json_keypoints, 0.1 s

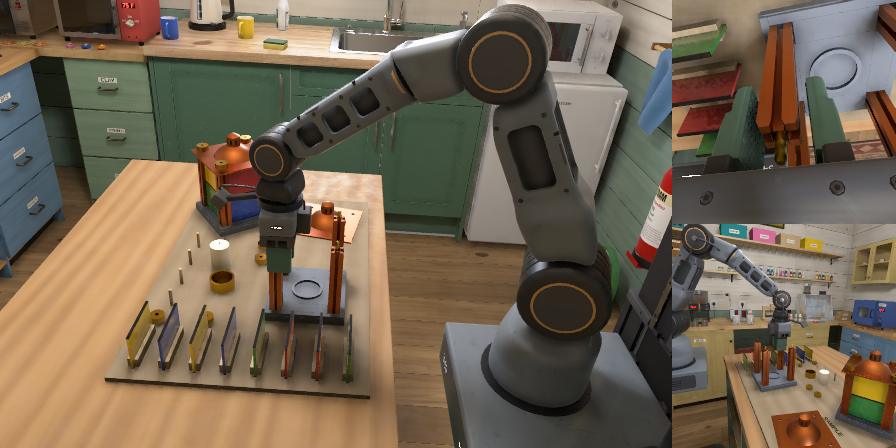R 456 -142 132, 0 0 -100, 0 -100 0, 32. Base. Camera 363 598 649, 1 -86 -52, -100 -4 5
{"arm": {"points": [456.8, -142.5, 251.6, 456.3, -116.1, 131.7, 456.3, -167.9, 131.5]}, "base": [0.0, 0.0, 0.000]}

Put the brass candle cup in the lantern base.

{"arm": {"points": [456.8, -142.6, 264.6, 456.3, -116.1, 144.7, 456.4, -167.9, 144.4]}, "base": [-0.1, 0.0, 0.000]}
